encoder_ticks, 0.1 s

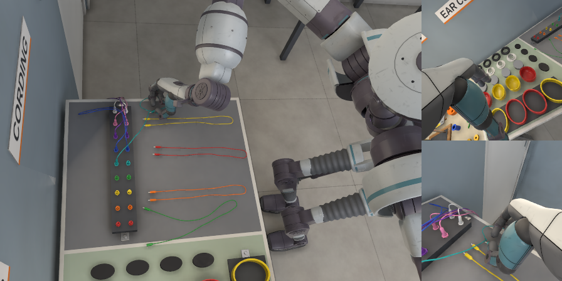R joints 146 44 -124 126 -127 90 -16, 716 -205 15, 39 15 -91, 34 -94 0, 2, tips 24 42 133, 27 74 135, 8 54 92. L joints 4 69 77 133 89 -100 22, 435 517 252, 0 0 -100, -100 0 0, 119, tips 21 14 152, 30 -130 154, 6 -130 154. Torso joints 280. Base. Camera 805 437 1068, -22 -44 -87, -98 11 19
3706,2544,638,3477,607,3072,1870,2,24,42,133,27,74,135,8,54,92,2099,2831,2920,3557,3060,911,2301,119,21,14,152,30,-130,154,6,-130,154,280,0,0,2048

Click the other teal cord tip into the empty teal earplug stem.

3684,2551,646,3478,578,3071,1868,2,24,42,133,26,75,135,8,54,93,2100,2832,2922,3556,3061,910,2301,119,21,14,152,30,-130,154,6,-130,154,279,0,0,2048
